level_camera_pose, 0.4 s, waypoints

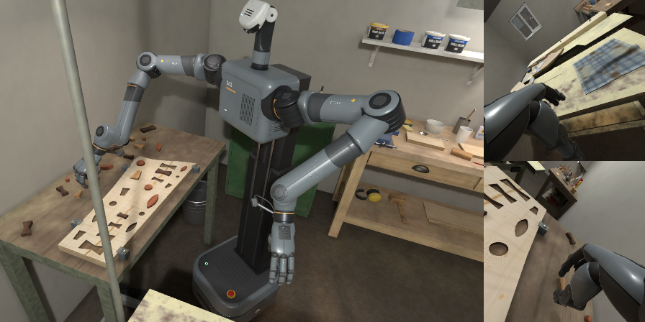R -547 812 993, -14 99 8, -55 -1 -83, 15, tips 17 22 123, 25 63 124, 6 44 74, -13 40 66. L 174 740 595, 0 100 0, -4 0 100, 96, tips 17 13 122, 29 -106 123, 6 -107 125, -18 -107 121. Base. Camera 1725, 6 54 84, 99 -11 0
R363703498486599508445499417015t500500500i500500500m500500500r500500500 L543685399500600500496500600096t500500500i500500500m500500500r500500500 B500500500

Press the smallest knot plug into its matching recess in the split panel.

R329707520474595515428491431014t500503500i500504501m500499501r500500501 L544685399
